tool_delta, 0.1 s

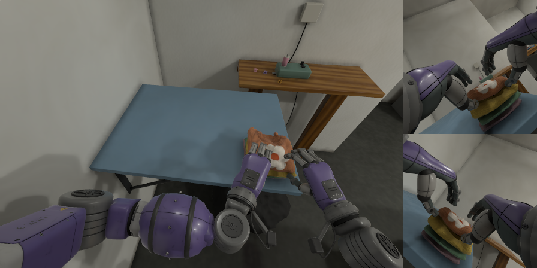R 253 439 269, -17 63 76, -13 -78 61, 46, tips 15 16 125, 21 77 125, 4 77 125, -12 77 121. L 170 433 281, 36 62 70, -28 78 -56, 46, tips 15 -17 124, 21 -77 125, 4 -77 125, -13 -77 122. Base. Head 8 48. Camera 545, 0 74 67, 100 0 0

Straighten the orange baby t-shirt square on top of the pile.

R499503497501500500499t500500500i500500500m500500500r499500501 L500497498499500500500t500501500i500499500m500500500r500500500 B500500500
